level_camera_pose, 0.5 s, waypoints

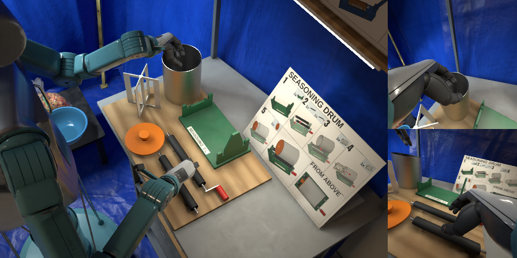R -31 1129 678, -15 85 51, 86 -15 50, 42, tips 15 19 124, 21 75 125, 4 75 126. L -32 980 1015, 53 85 1, -8 6 -99, 30, tips 15 -24 125, 21 -69 125, 4 -69 125. Base. Camera 1234, 1 80 60, 100 -1 0
R492782419485585551586485550042t500500500i500500500m500500500 L492745504553585501492506401030t500500500i500500500m500500500 B500500500

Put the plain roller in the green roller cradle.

R492790419486585551585485550042t501501500 L492751503553585501492507401030m500501500
